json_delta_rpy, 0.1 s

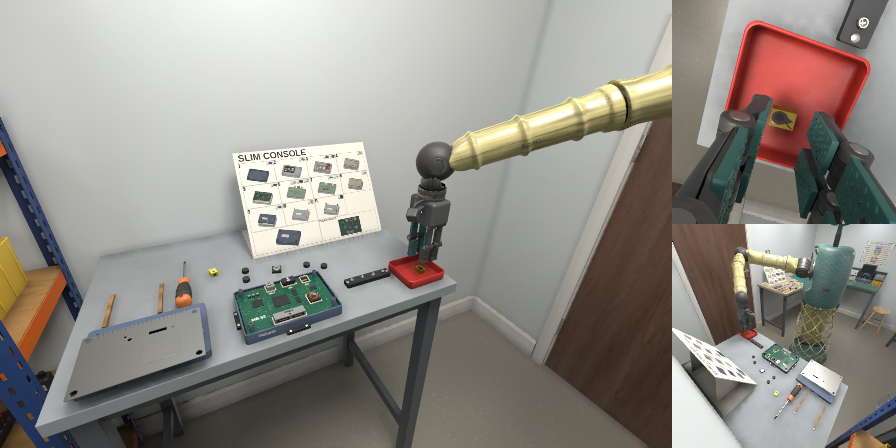R 581 -550 66, 0 -1 -100, 92 -39 0, 30. Base. Camera 329 110 472, 57 -70 -44, -77 -63 1

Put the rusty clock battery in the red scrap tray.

{"arm": {"position": {"x": 8.1, "y": 17.0, "z": 8.5}, "rotation": {"roll": 0.1, "pitch": 0.0, "yaw": -0.2}, "grip": 0.31}}
